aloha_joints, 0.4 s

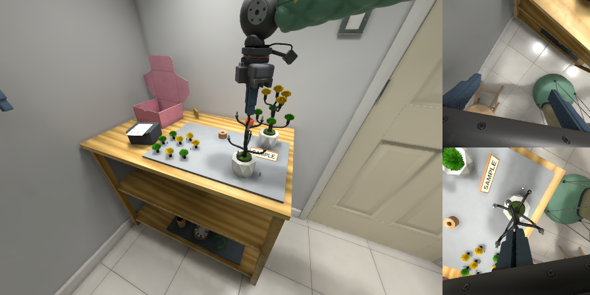R joints 144 35 -118 120 -50 77 144, 569 -72 260, 0 0 -100, -96 -26 0, 3. L joints 20 110 -1 110 115 -102 18, 519 632 284, 0 0 -100, 0 -100 0, 110. Torso joints 444. Base. Head 1 35. Camera 146 5 421, 82 1 -57, 1 -100 0
[0.355, 1.919, -0.017, 1.913, 2.004, -1.774, 0.322, 1.00, 2.506, 0.613, -2.057, 2.089, -0.869, 1.351, 2.512, 0.03, 0.444, 0.000, 0.000, 0.000, 0.014, 0.603]

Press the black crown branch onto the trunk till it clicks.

[0.356, 1.918, -0.019, 1.914, 2.003, -1.774, 0.323, 1.00, 2.506, 0.613, -2.056, 2.086, -0.866, 1.354, 2.510, 0.23, 0.444, 0.000, 0.000, 0.000, 0.015, 0.603]
